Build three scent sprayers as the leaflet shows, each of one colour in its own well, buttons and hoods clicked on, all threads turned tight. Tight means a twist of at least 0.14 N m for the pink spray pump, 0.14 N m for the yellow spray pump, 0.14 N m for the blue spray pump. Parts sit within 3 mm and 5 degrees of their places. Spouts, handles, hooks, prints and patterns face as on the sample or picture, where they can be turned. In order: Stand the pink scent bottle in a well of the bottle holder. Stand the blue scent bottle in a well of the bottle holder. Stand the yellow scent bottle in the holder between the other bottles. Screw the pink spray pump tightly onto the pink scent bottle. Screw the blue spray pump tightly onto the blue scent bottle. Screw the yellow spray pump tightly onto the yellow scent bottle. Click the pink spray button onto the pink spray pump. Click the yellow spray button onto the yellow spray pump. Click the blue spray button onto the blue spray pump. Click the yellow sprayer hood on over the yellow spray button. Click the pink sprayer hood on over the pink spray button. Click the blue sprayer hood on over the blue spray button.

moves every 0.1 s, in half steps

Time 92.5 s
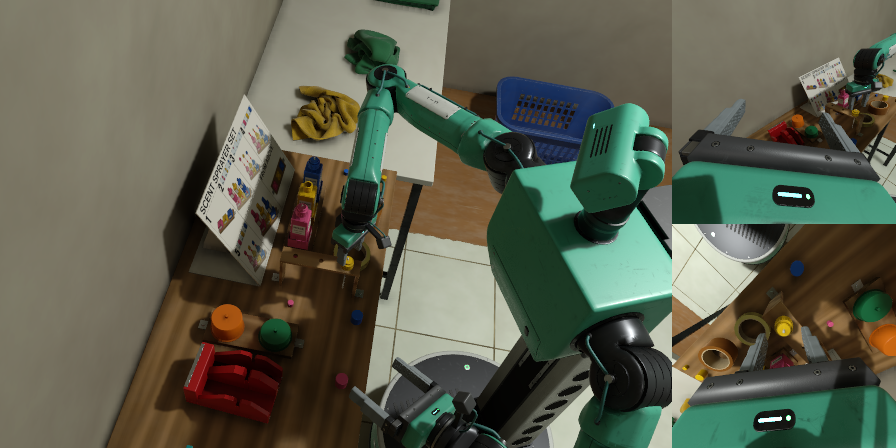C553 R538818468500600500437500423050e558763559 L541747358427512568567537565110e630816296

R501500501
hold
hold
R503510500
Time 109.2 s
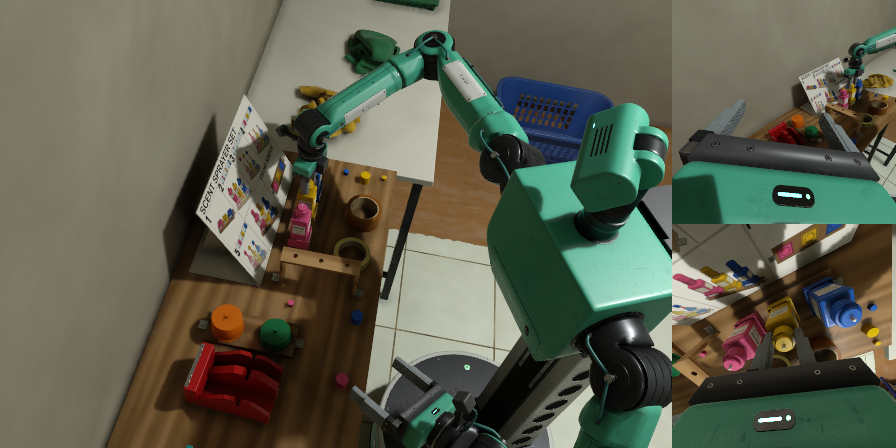C553 R512825526500600501550499586030e587748577 L541747358427512568567537565110e630816296

R501498499500604500500
R501498499500604500500
R501498499500604500500
R503498497499604501500
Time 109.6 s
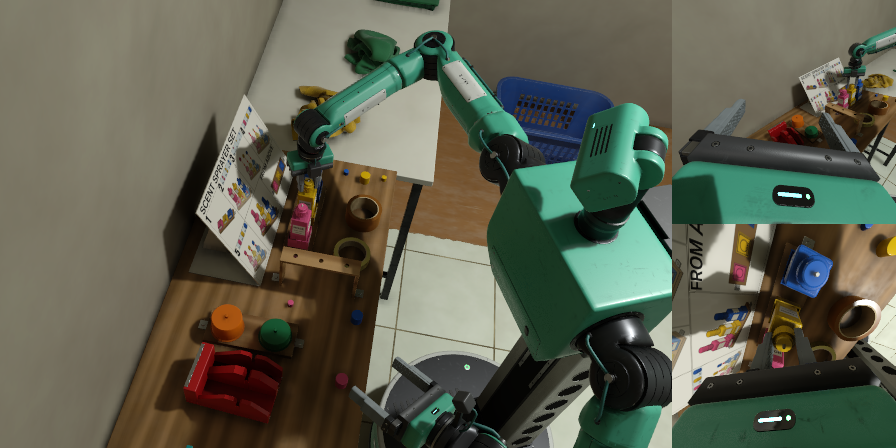C553 R512825526501600501596499527030e586748577 L541747359427513568567537565110e630816296

R501498499499602501500
R501498499500604500500e496494499 Le499502501
R501498499500598500500
R501498499500572500500
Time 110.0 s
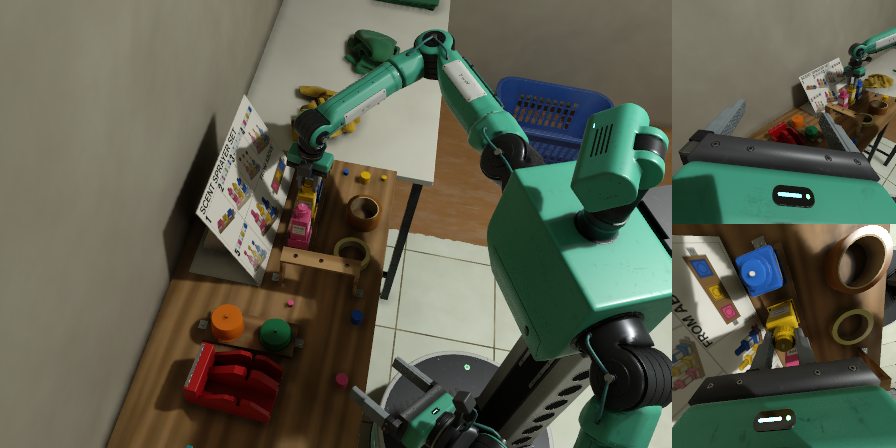C553 R512825526500600501590500456030e586747577 L541747359427512568567537565110e630816296

hold
hold
hold
R504498498500480503513
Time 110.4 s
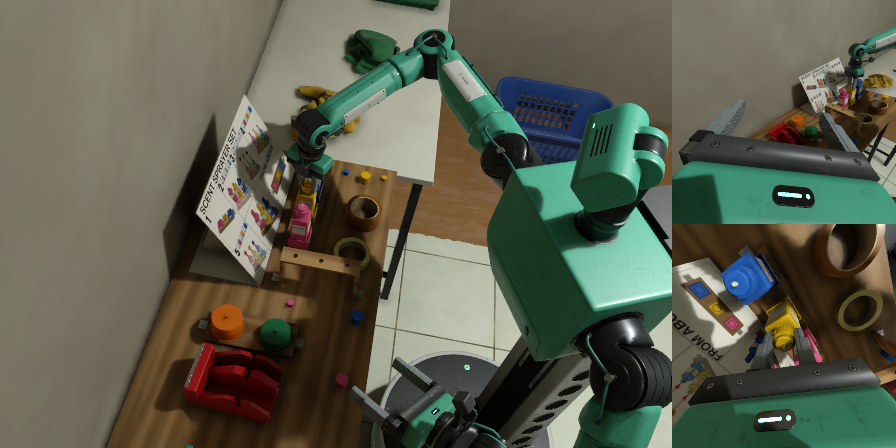C553 R512825526501600500584500446030e586747577 L541747359427512568567537565110e630816296

R504498498499454501500
R501498499500428500500
R500498500500408500500
R501498499501400501500
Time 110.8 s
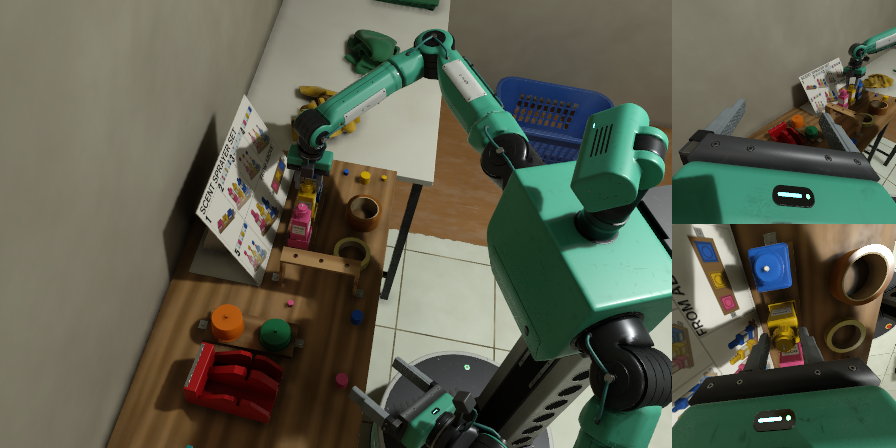C553 R512825526500600500600500492043e586747577 L541747359427512568567537565110e630816296

R503496500500396503500
R504496498500396500500
R504496498500398500500
R501498499500398500500
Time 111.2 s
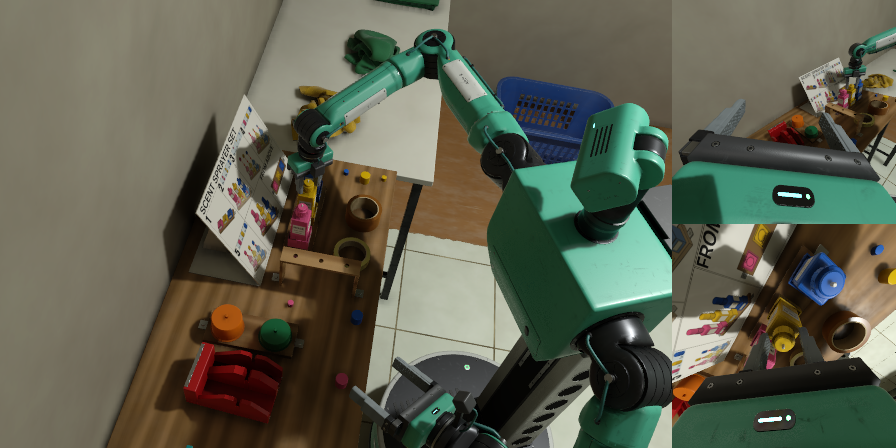C553 R512825526500600500577500564043e586747577 L541747359427512568567537565110e630816296

R501498499500398500500
R501498499500396500500
R503498500499396501500
R503498500499396501500
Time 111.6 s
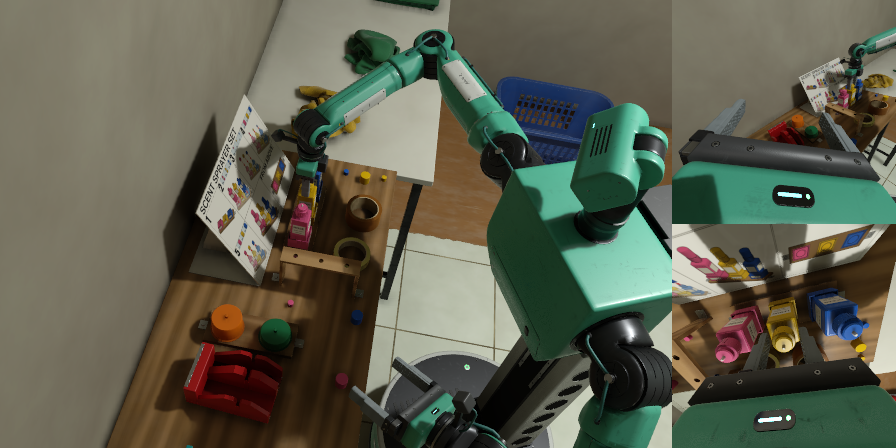C553 R512825526500600500512500599043e586747577 L541747358427513568567537565110e630816296

R501496499500396503500
R503498497501396501500
R504498498500396500500
R503498500500398500500
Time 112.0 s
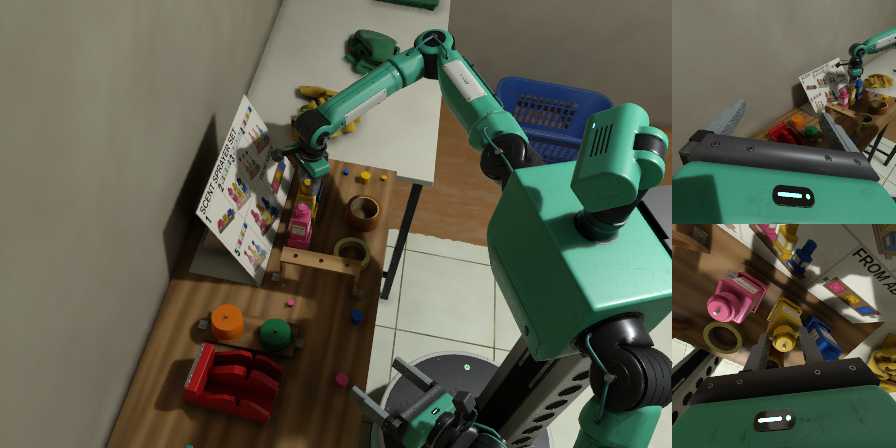C553 R512825526500600500438500579043e586747577 L541747358427512568567537565110e630816296

R503498500500398500500
R501498499500396500500
R501496499500396500500
R501496499499396501500
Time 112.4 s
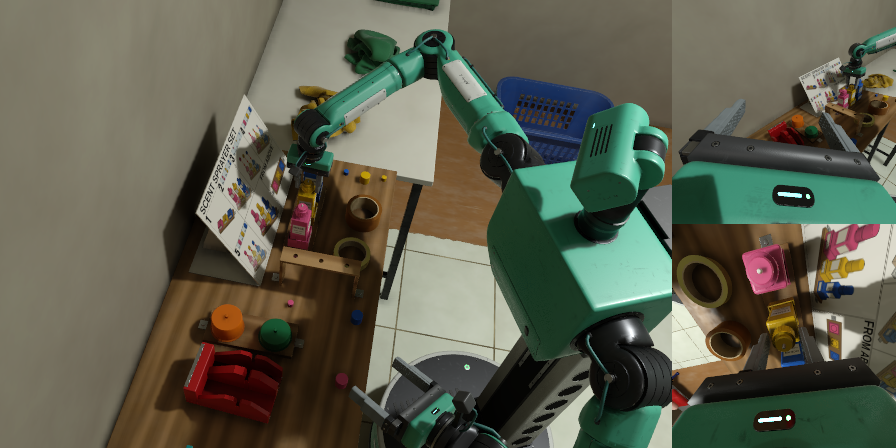C553 R512825526500600501401500514043e586748577 L541747359427513568567537565110e630816296

R501498499499398501500
R503498500500398500500
R504498498500396500500
R504498498500396500500
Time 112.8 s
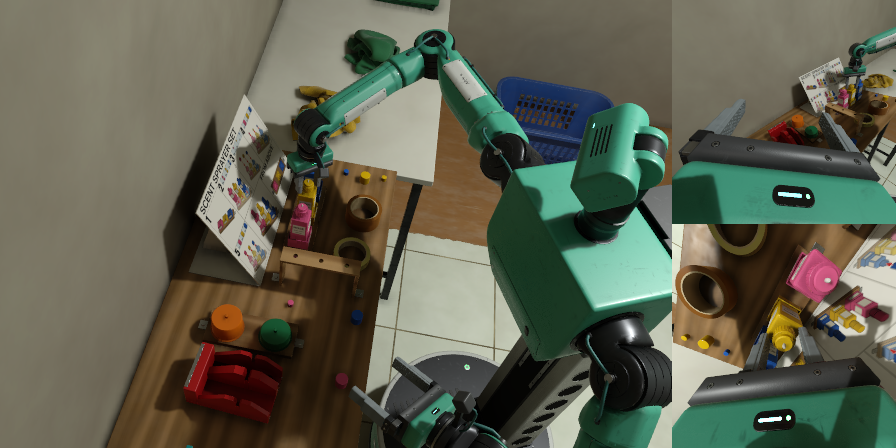C553 R512825526500600500419500441043e587747577 L541747359427512568567537565110e630816296

R501498499501396501500
R501498499501396501500
R501498499500404500500
R503496500500440500500
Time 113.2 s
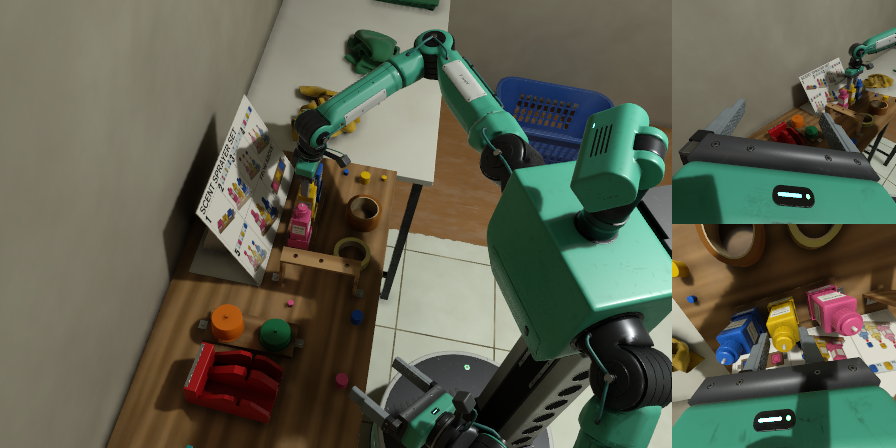C553 R512825526500600501481501402043e586748577 L541747358427512568567537565110e630816296

R503496500500478500500
R503498500500496500500
R501498499
hold
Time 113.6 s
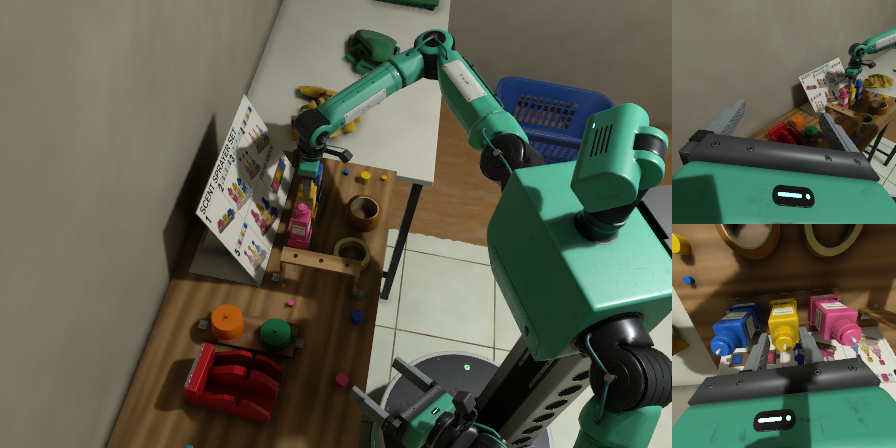C553 R512825526500600500491500400043e586748577 L541747359427512568567537565110e630816296

R503498497500504500460
R504498498500524500460
R503498500500546500463
R501498499500574500500
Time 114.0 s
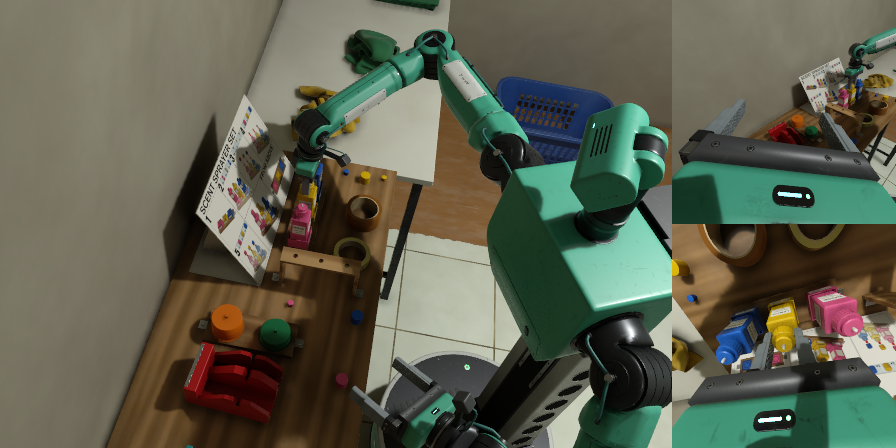C553 R512825526501600500467500405030e586748577 L541747359427512568567537565110e630816296

R501498499500596500500
R501498499501606501500
R501498499501610501500
R503498500500608500500
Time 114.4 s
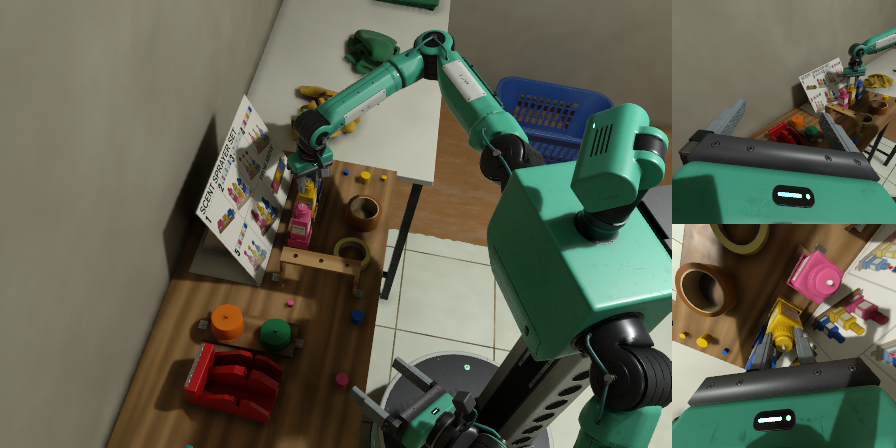C553 R512825526500600501410501456030e586748577 L541747358427512568567537565110e630816296

R503498500500608500500
R503498500500610500500
R501498499500608500500
R503498497500608500500
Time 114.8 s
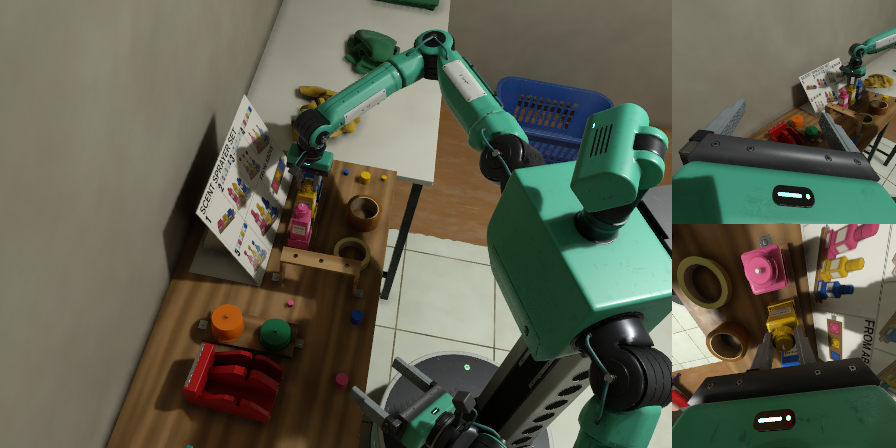C553 R512825526500600500406500534030e587748577 L541747359427512568567537565110e630816296

R503498497501608501500
R503498497500608500500
R501498499500610500500
R503498500500612500500
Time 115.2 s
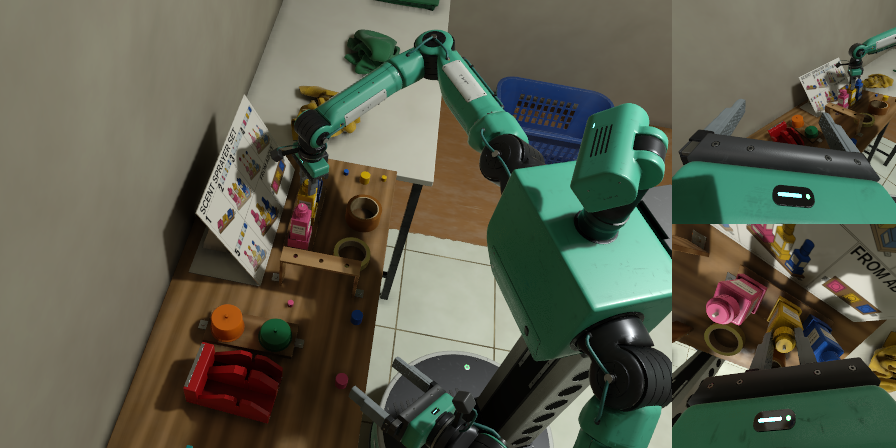C553 R511825526500600501458499591031e587748577 L541747358427512568567537565110e630816296

R503498500499606499500
R503498500499568499500
R503498500500528500500
hold
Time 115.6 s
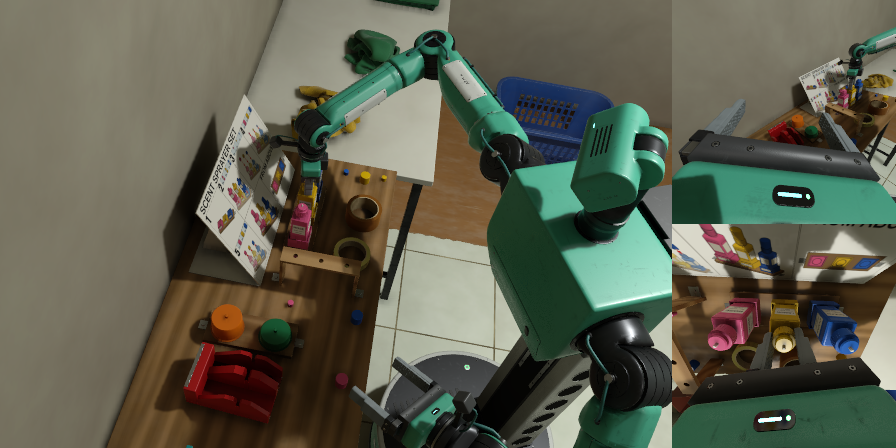C553 R512825526500600500495500600030e587748577 L541747358427512568567537565110e630816296

hold
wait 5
R503498500500502500516
hold
hold
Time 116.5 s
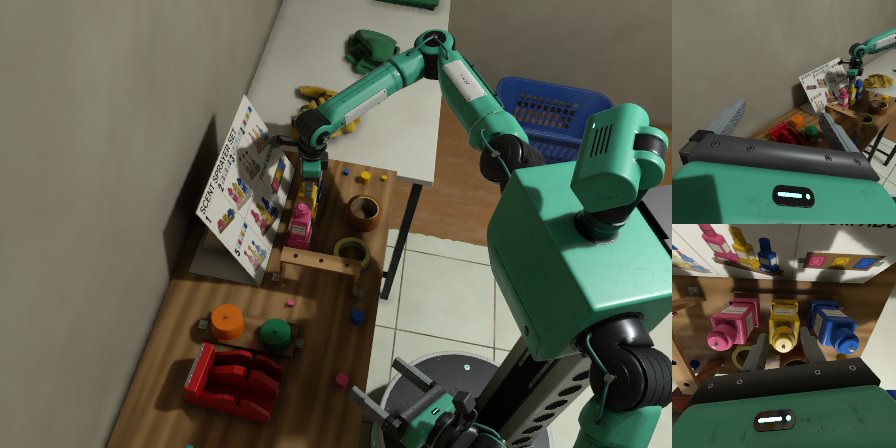C553 R512825527500600500496500600046e587748577 L541747359427512568567537565110e630816296

hold
R501488499
R501470499
R503450494500498500500
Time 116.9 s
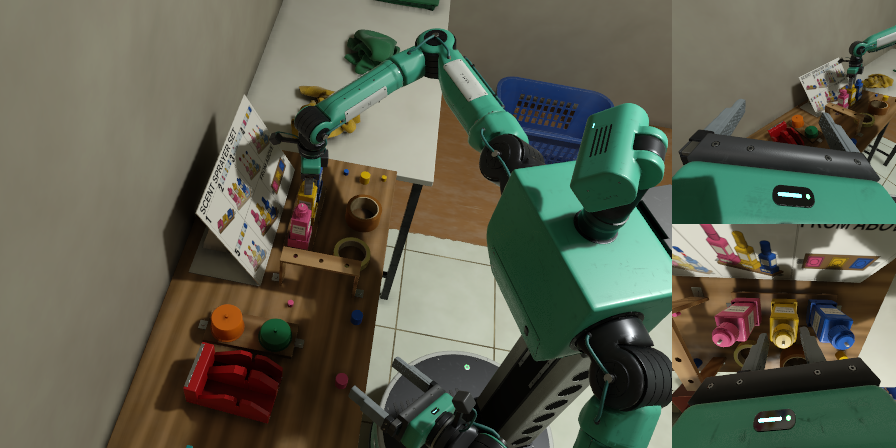C553 R512822526500600500496500600046e587747577 L541747359427513568567537565110e630816296

R501436484501492501500
R499434463503484500500
R498444435503474500500
R493456414503466500500
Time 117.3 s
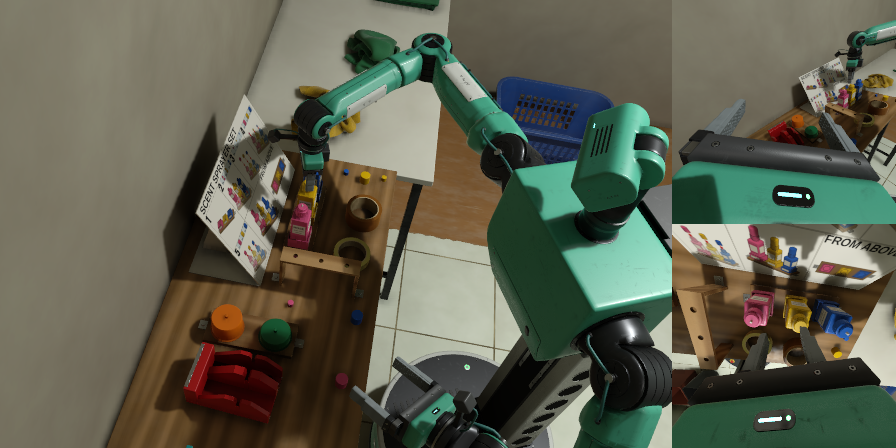C553 R511809516500600502481498598046e584750576 L541747359427513568567537565110e630816296

R490468405501462499500
R492480404503464497500
R494488401503464500500
R493496403503464500500
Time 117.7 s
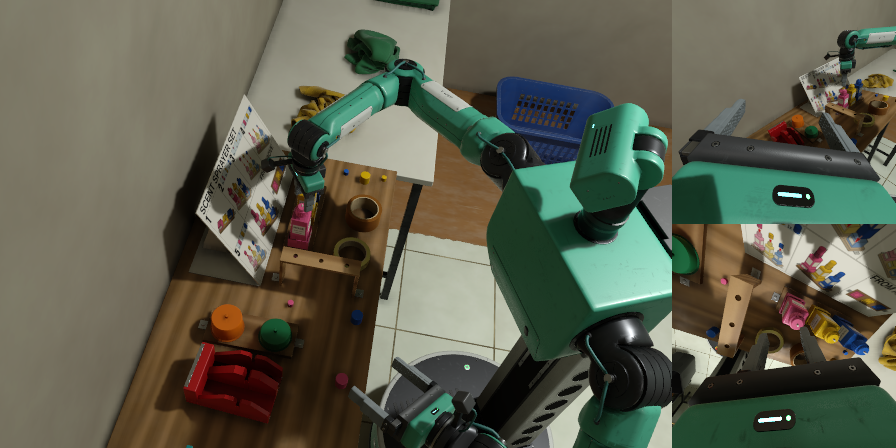C553 R508806495500600503455497589046e568763566 L541747358427513568567537565110e630816296

R493504403501464499500
R493512403501464499500
R492522404501464499500e435524435
R493534408501464499500e440514438
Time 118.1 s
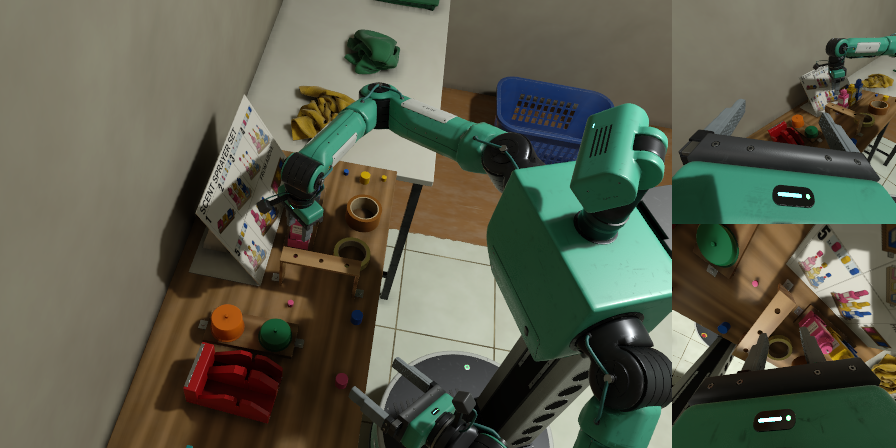C553 R506809474501600505433497574046e554772552 L541747358427513568567537565110e630816296

R493546417501464499500e450520439
R496562425503464497500e462534442
R497572439501466499500e473538447
R499582452501464499500
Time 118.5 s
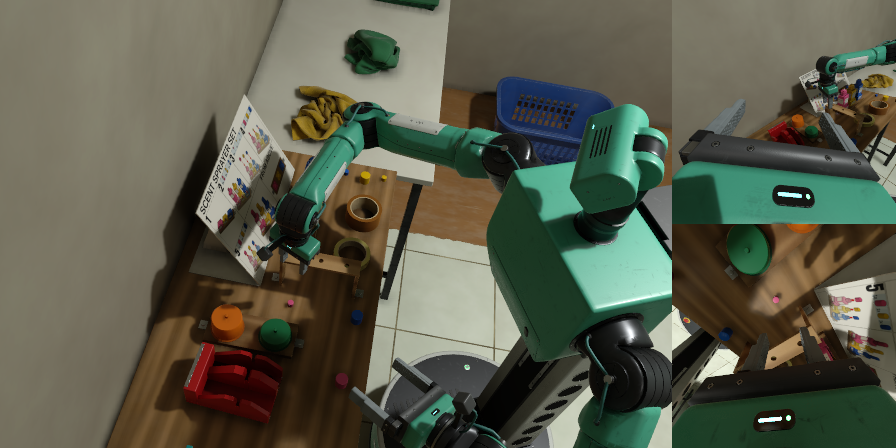C553 R505824459501600508415497553046e545778540 L541747358427512568567537565110e630816296

R499590466500464497500
R499590477500466497500
R501592487501466499500
R501576493501472499500
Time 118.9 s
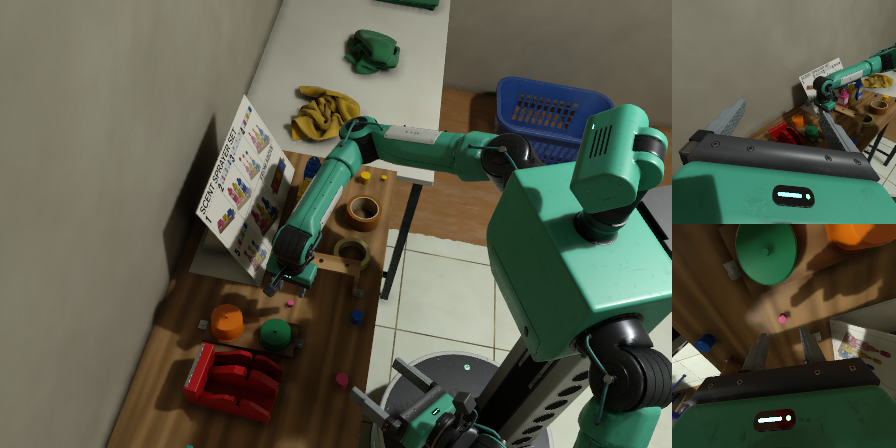C553 R504844455501600509404499530046e544785534 L541747358427512568567537565110e630816296

R503556497501478499500
R501530501500488500500
R503512503
R501502501
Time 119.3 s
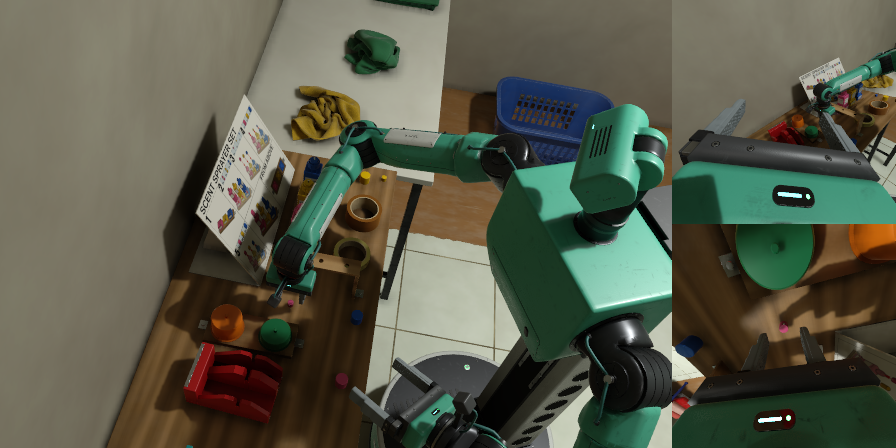C553 R504850455501600510403499522046e545787533 L541747358427512568567537565110e630816296

hold
hold
R501514501500500500489
R503532503
R504538504
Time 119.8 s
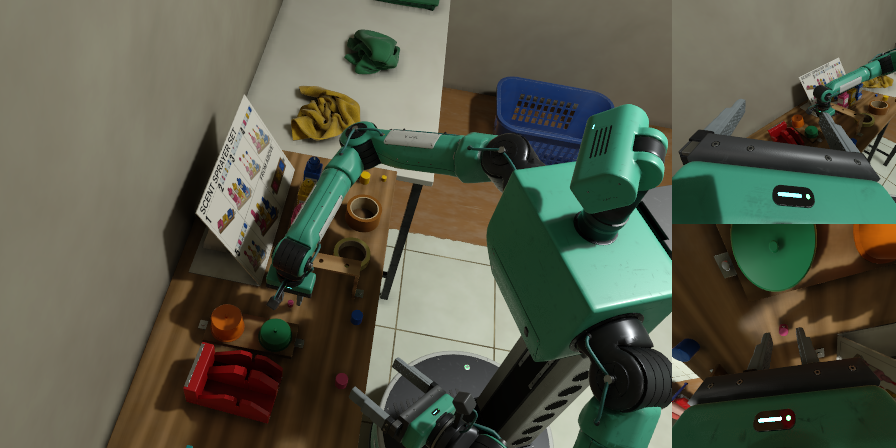C553 R505854455501600510403499522035e546789532 L541747358427512568567537565110e630816296

R503532503
R503518503
hold
R501498499
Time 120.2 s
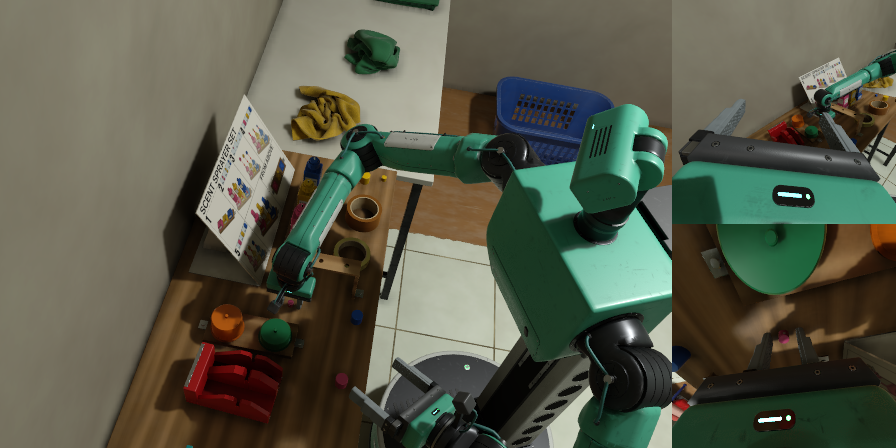C553 R505858456501600510402499522035e546790532 L541747358427512568567537565110e630816296

hold
hold
hold
R501498501500500500465
hold
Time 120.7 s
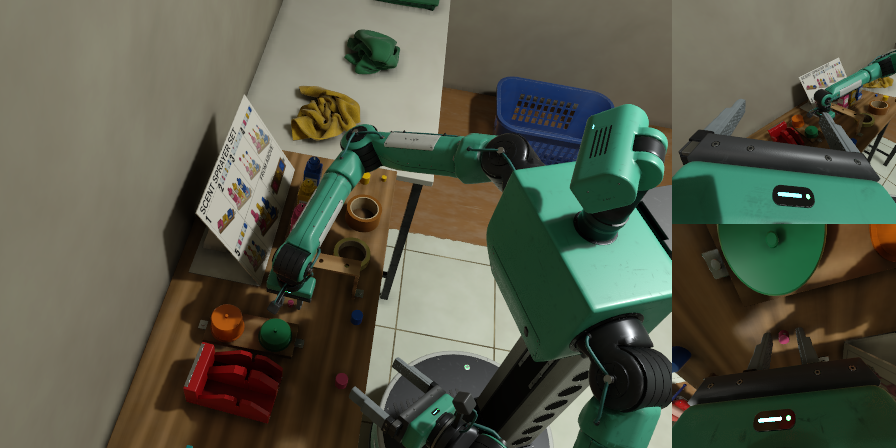C553 R505858456501600510402499522029e546790532 L541747358427512568567537565110e630816296

hold
hold
R503490500
R503474500
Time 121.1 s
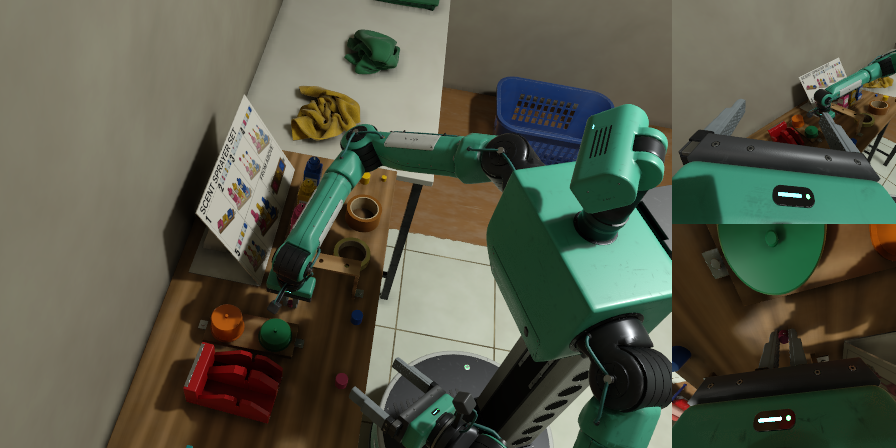C553 R505858456501600510403499522014e546790532 L541747358427512568567537565110e630816296

R501454501500496500500
R501432501500490500500
R503416503499476499500
R502406507497454500500
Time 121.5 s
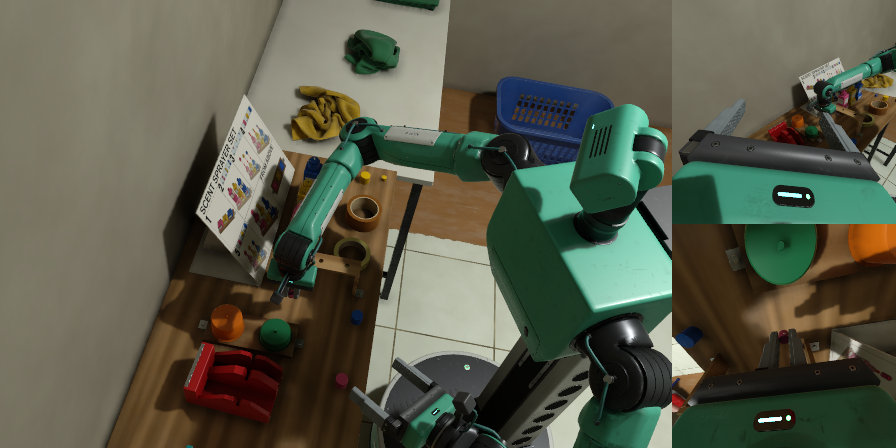C553 R505844456501600509401499513014e545785534 L541747358427512568567537565110e630816296

R503406517496438499500
R504410531497432497500
R506420547499432499500
R506424561497432500500
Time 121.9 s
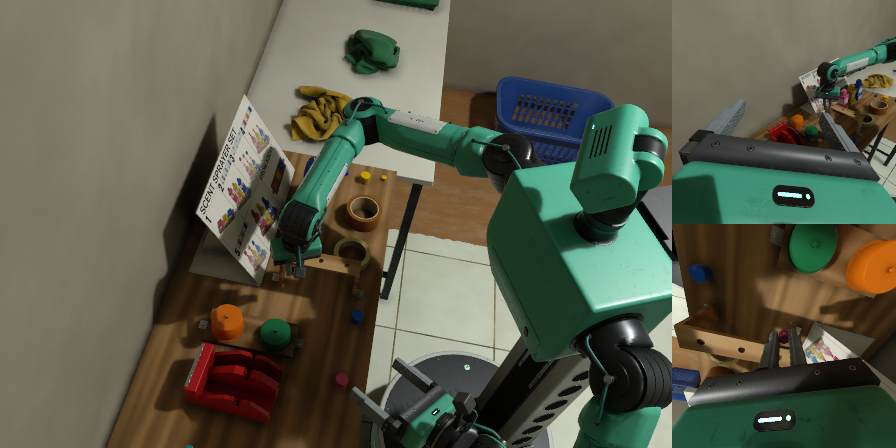C553 R505825462498600507406500465014e546774543 L541747358427512568567537565110e630816296

R508434568499434499500
R509440575500432500500
R509446580501430501500
R508452582500432503500
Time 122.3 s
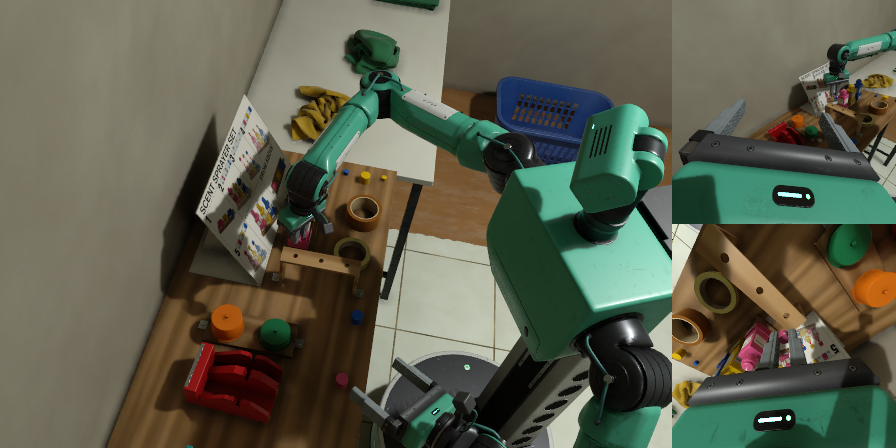C553 R506812478495600504435500424014e555763556 L541747358427512568567537565110e630816296

R508460585500432503500
R510468589501430501500
R510480586503434503500
R507496580503440503500
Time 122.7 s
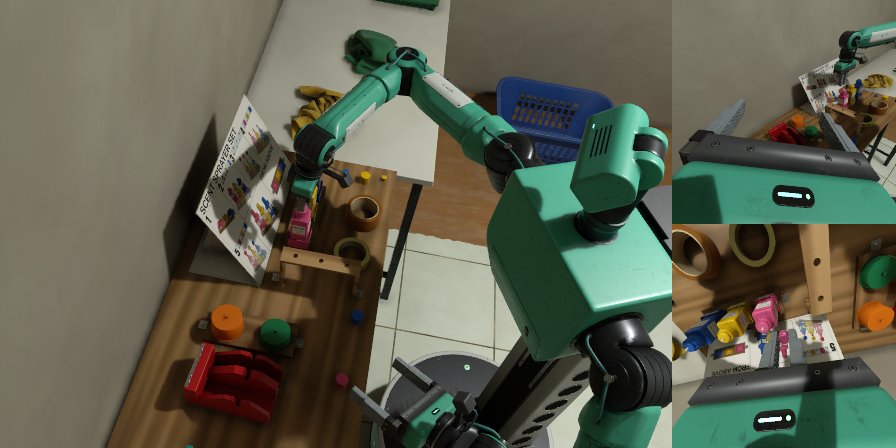C553 R508806497492600501479499402014e570754569 L541747358427512568567537565110e630816296

R505512559501450501500
R502522532501464501500
R500522511501478501500
R501510501501490501500
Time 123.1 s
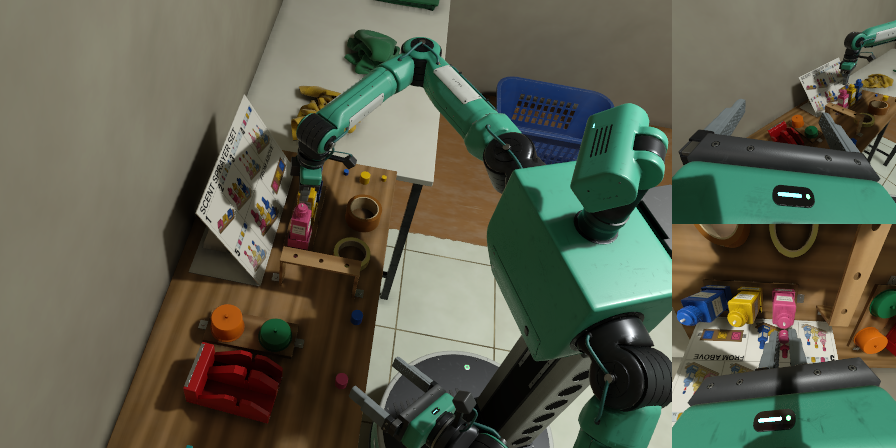C553 R508810505491600499507500400014e577751573 L541747359427512568567537565110e629816296

hold
hold
R503498500
R503508500
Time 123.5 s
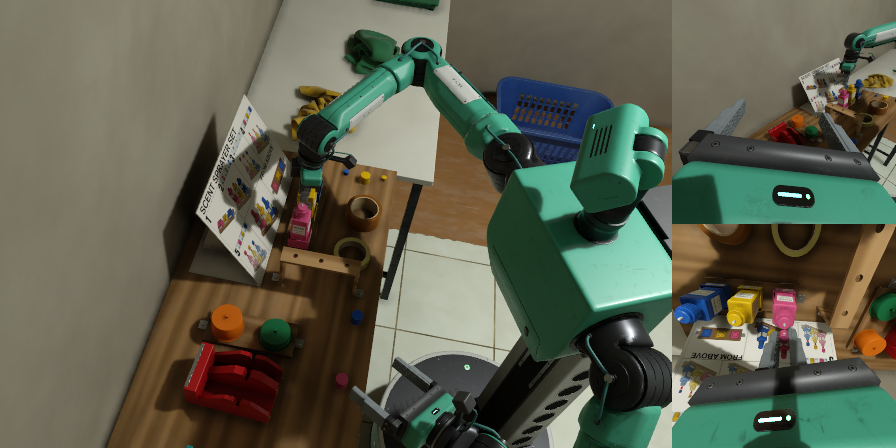C553 R508810505491600500509500400014e578751573 L541747358427512568567537565110e629816296

R501522499
R503532497
R503536497
R501534499
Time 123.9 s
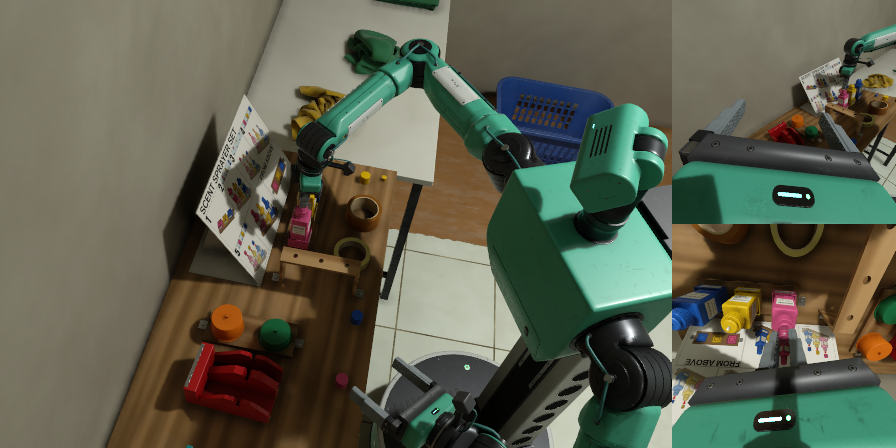C553 R508816505491600500509501400014e577752572 L541747358427513568567537565110e629816296

R501530499
R503530500
hold
R501522501
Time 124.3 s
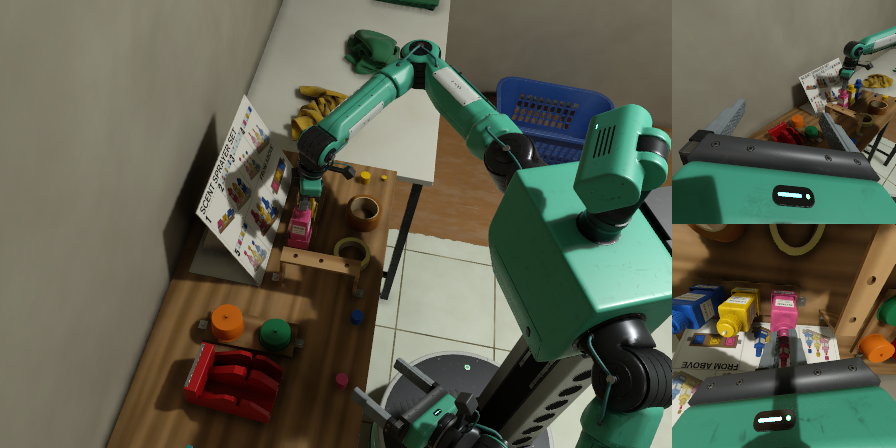C553 R508818505490599500509501400014e577753572 L542747358427512568566537565110e630816296

R501516501
R501512501
R503506500
R503504500
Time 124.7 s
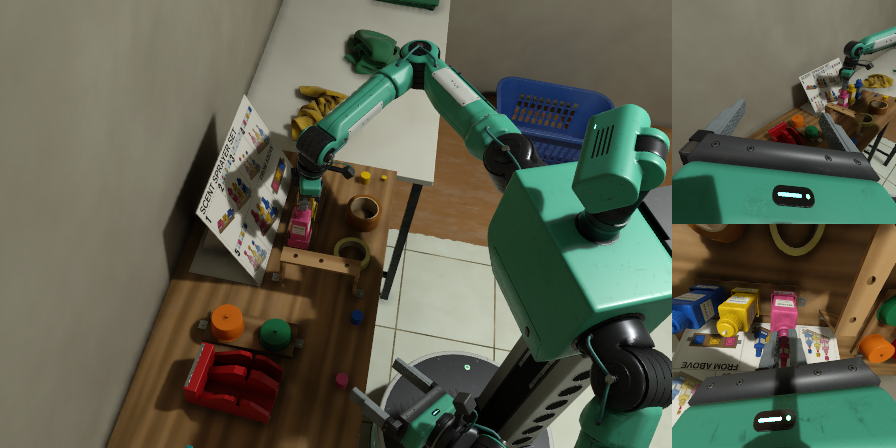C553 R508818505490600500509501400014e577753572 L541747358427512568567537565110e629816296

hold
hold
R503504500500500500522
hold
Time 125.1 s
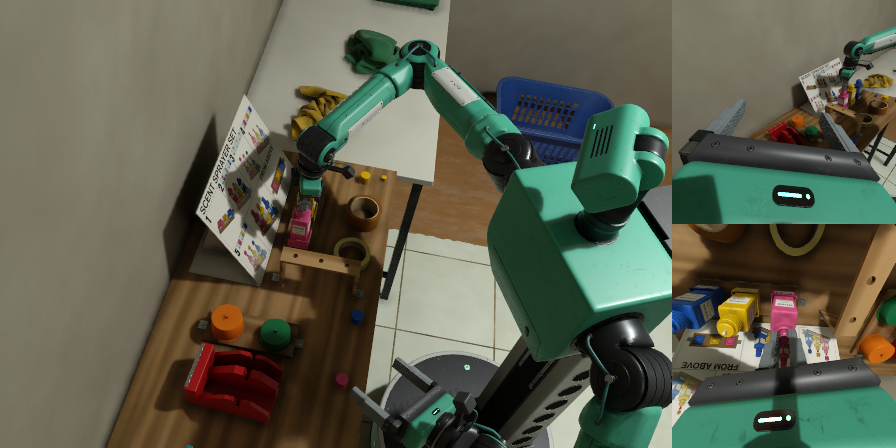C553 R508819505490600500509501400024e577753572 L541747358427512568567537565110e629816296

hold
R503498500
R504492498
R504478498
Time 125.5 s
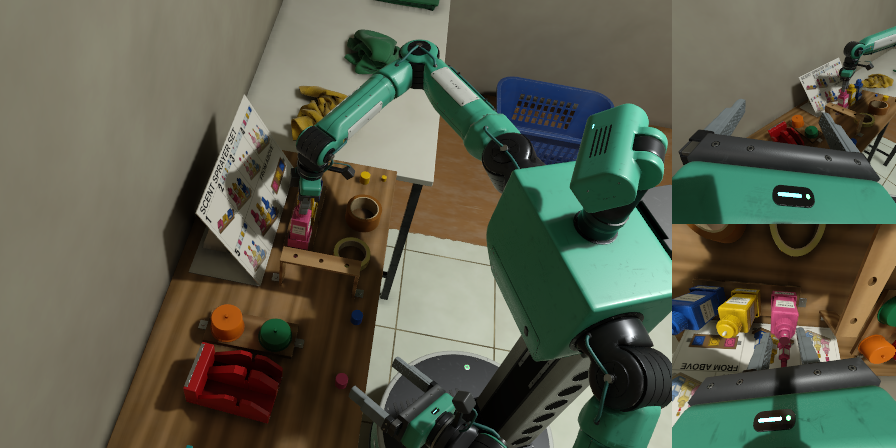C553 R508818505491600500509500400036e577753572 L541747358427512568567537565110e629816296

R507464504
R520462516
R538468533500502497500
R555486552500506497500
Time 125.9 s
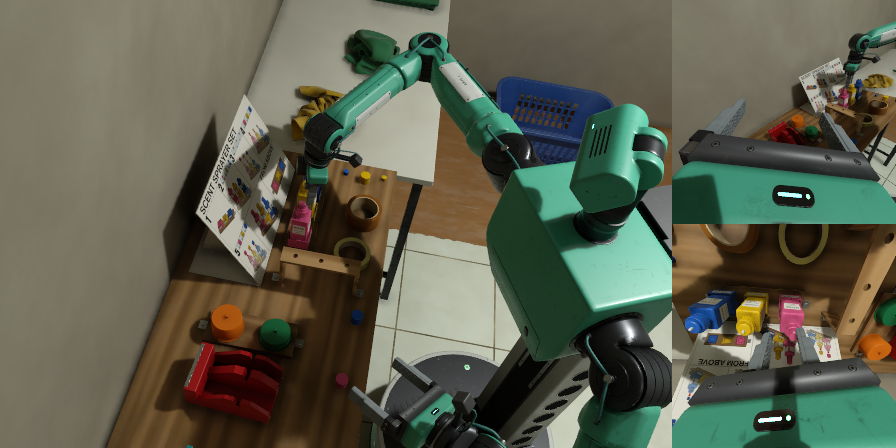C553 R514811510492600500508500400036e582749575 L541747358427512568567537565110e629816296

R568504567500508497500
R573518572500508497500
R571524570500508497500
R568530570500508497500e580450512
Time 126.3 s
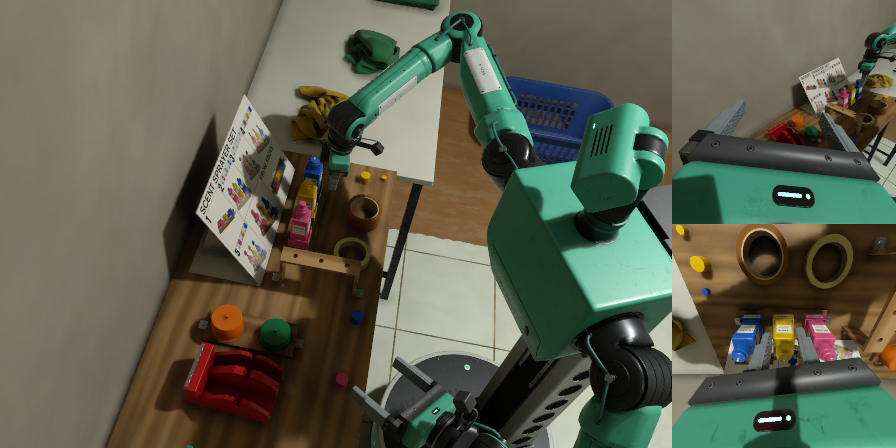C553 R529816526493600500501500400036e601736580 L542747359427512568567537565110e629816296

R570532569500506497500
R568534570500506497500
R570536569500508497500
R568538567500508497500
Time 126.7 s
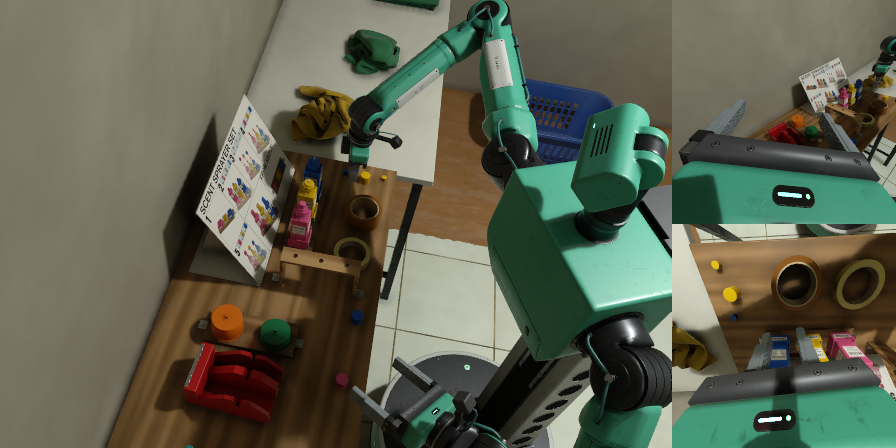C553 R543824541495600500496500400036e616725581 L541747359427512568567537565110e630816296

R567538566501508496500e547468494
R564540566500508497500
R566544567500508497500
R564548566501508499500
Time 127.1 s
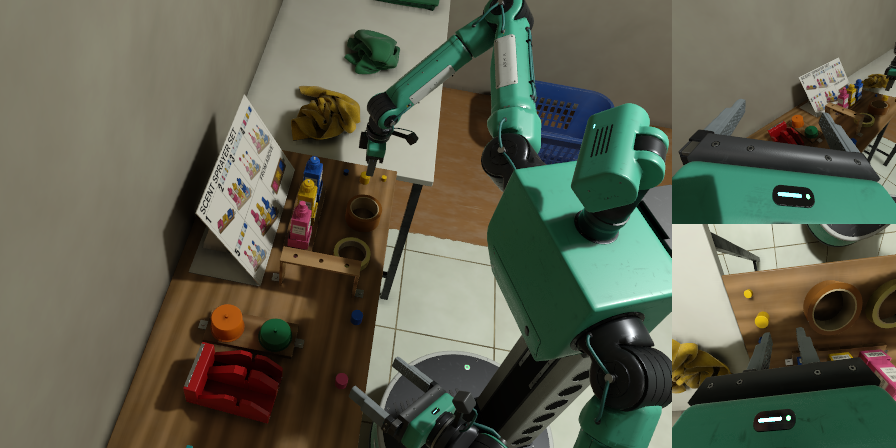C553 R557834556497600500490500400036e625718579 L541747359427512568567537565110e629816296

R563552562503508497500
R557556556500508497500e503500500
R550558550500506497500e494510503
R532550533501504499500e489514506
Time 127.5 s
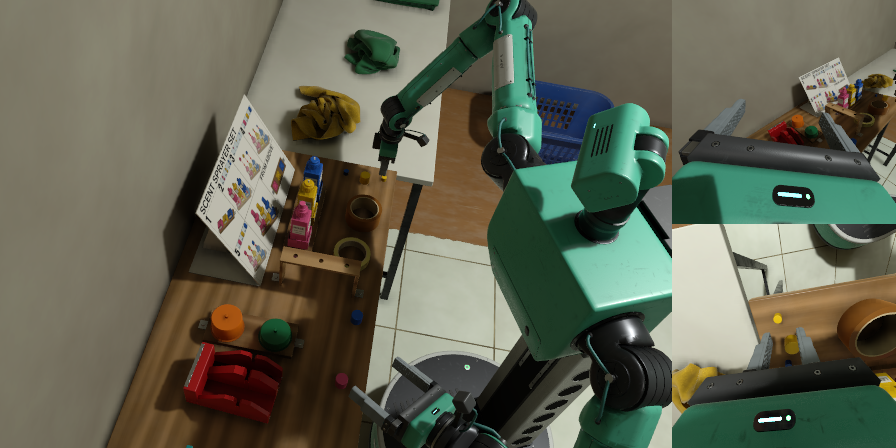C553 R569846568499600501486500401036e626718579 L541747359427513568567537565110e629816296

R519538518501504499500
R509520505
hold
hold
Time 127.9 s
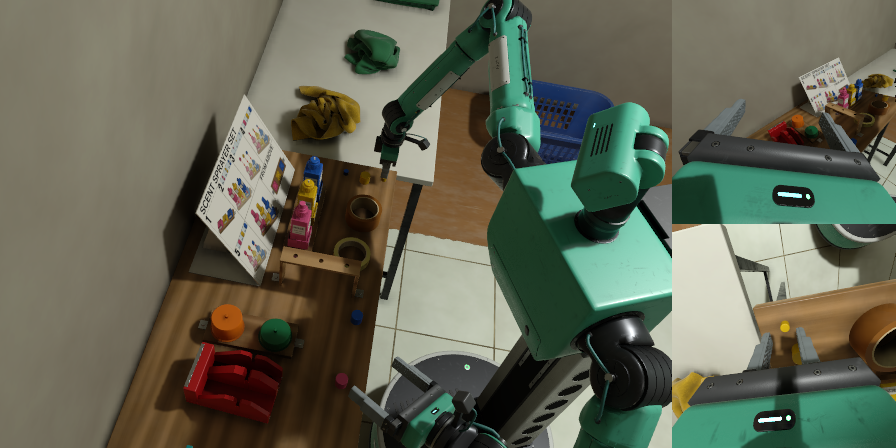C553 R570850570500600501484501401036e624720579 L541747359427513568567537565110e630816296

hold
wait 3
R500498497
hold
hold
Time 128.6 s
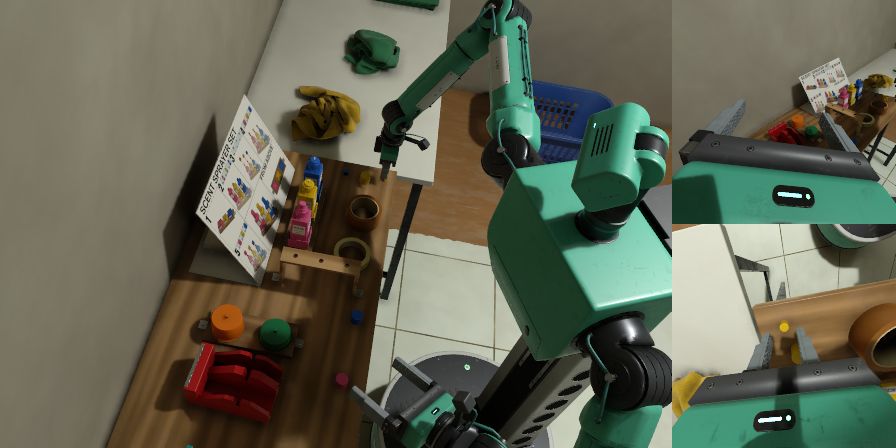C553 R570850569500600501484501401036e623720580 L541747359427513568567537565110e630816296

hold
R503496500500514500500
R503494500500530500500
R501494499500546500500
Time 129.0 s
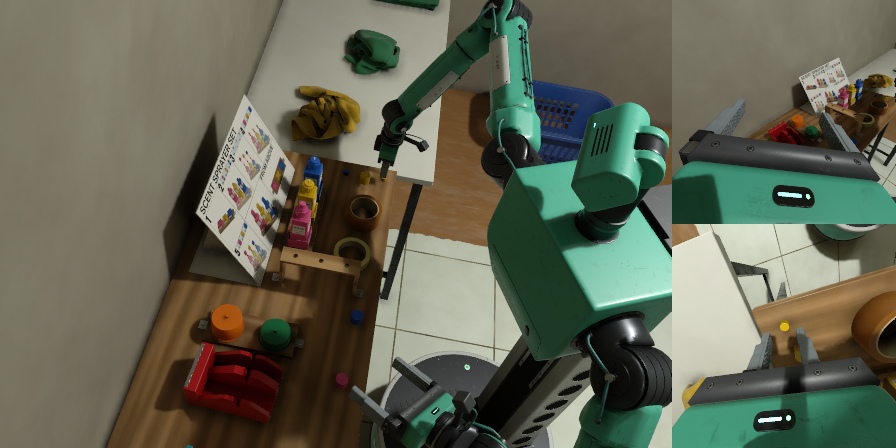C553 R570850569500600501470501405036e624720579 L541747359427513568567537565110e630816296

R503494497500560500500
R503492497500568500500e511504500
R501492499500570500500e516506501
R503492500500572500500
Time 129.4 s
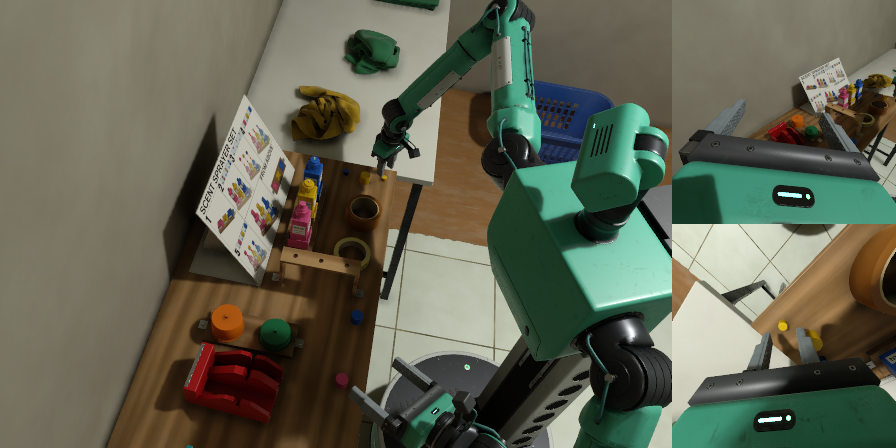C553 R570849569500600501427501431036e626720579 L541747359427512568567537565110e629816296

R503492500500572500500
R503492500500572500500
R501492499501572501500e511504500
R501492499501572501500e511506500
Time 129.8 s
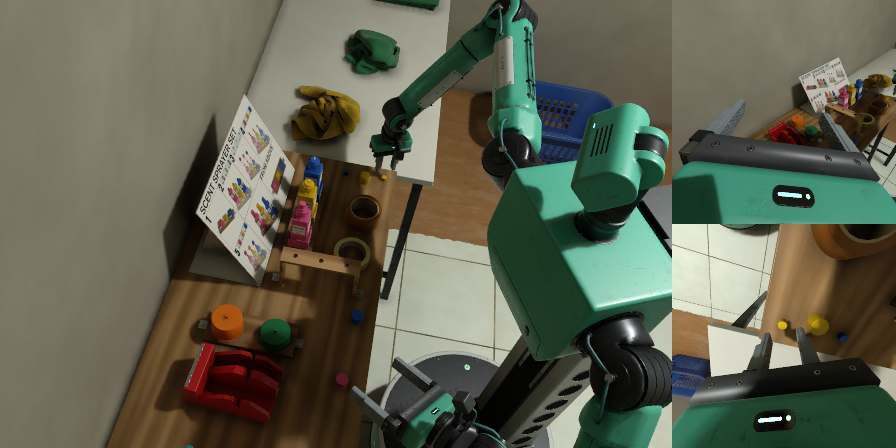C553 R570847569500600501402500478036e627720579 L541747359427512568567537565110e630816296

R504494498499572501500e511504500
R504496498499572501500
R504498498500570500500
R503500497500570500500e504508501
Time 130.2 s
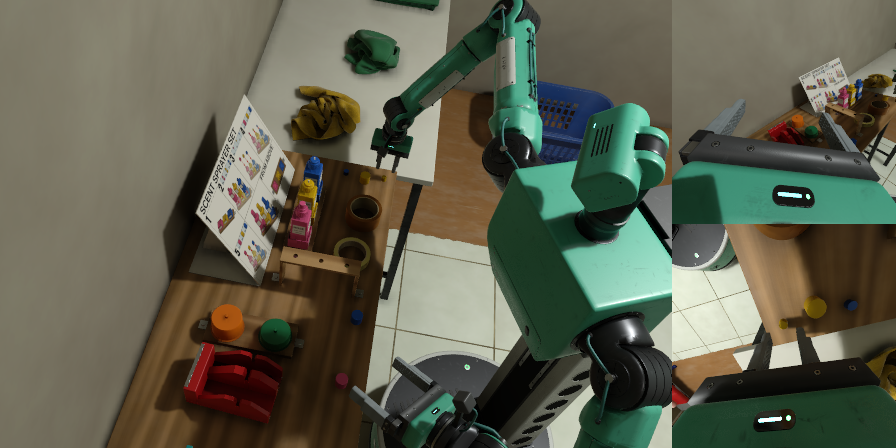C553 R570847569500600501405500531036e629721579 L541747359427512568567537565110e629816296

R501502499500572500500
R503504500500572500500
R503504500500570500500e506510503
R501504499500572500500
